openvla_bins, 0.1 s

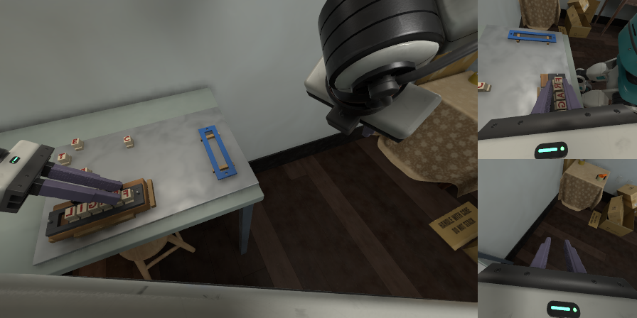R 218 -67 357, 49 7 87, 68 59 -43, 35. L -267 71 411, 72 33 60, 37 56 -75, 28. Base. Camera 443, 0 -59 -80

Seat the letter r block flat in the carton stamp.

128 128 128 128 128 128 69 128 128 128 128 128 128 0 128 128 128
